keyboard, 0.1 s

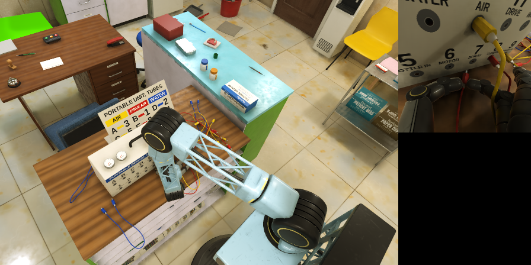R -52 1292 717, -15 54 83, 95 -16 28, 7, tips 0 -16 158, 30 109 168, 0 14 161, -30 120 161. Base. Camera 1303, 8 80 59, 100 -9 0

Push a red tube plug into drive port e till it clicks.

> r3 x7 index 0 -3 2
